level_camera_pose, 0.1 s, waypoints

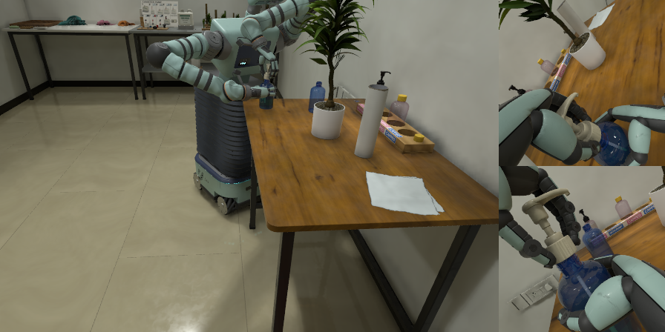R 89 381 1325, 42 21 88, 90 1 -43, 33, tips 17 16 103, 27 62 103, 5 61 106. L 81 312 1304, 0 100 0, -82 0 57, 22, tips 13 -22 104, 20 -57 105, 5 -57 105. Base. Camera 1180, 1 49 87, 100 -2 0
R522595581542521588590501457033t500500500i500500500m500500500 L520578576500600500418500557022t500500500i500500500m500500500 B500500500

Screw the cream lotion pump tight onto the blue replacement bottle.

R522596581542521588590500457018t502547477i491472491m499480492 L520577576500600500418500557007t501487497i499506499m500507498
